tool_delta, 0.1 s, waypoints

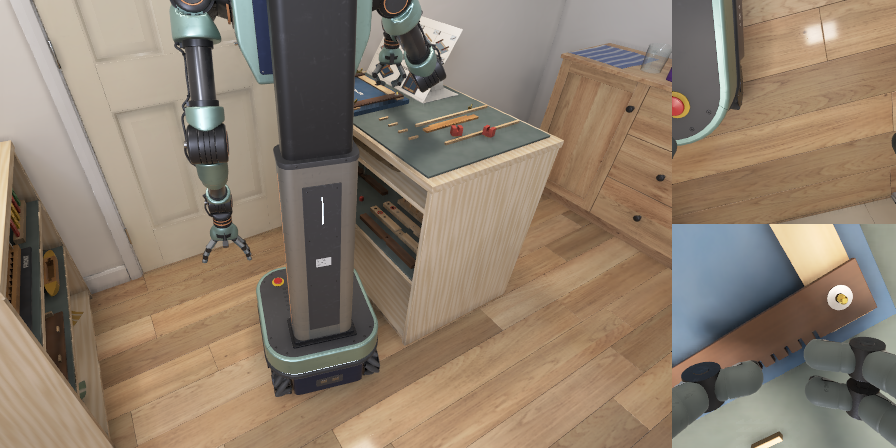R 209 594 1616, 0 100 1, 100 0 1, 22, tips 0 -20 130, 12 19 131, -12 19 131. L -374 991 1055, -6 100 -2, -97 -6 -23, 126, tips 0 75 145, 12 -74 147, -12 -74 147. Base. Camera 1480, 0 62 78, 100 0 0

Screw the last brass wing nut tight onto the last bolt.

R483571500500500438501t500501500i500499500m500500500 L500500500500500500500 B500500500
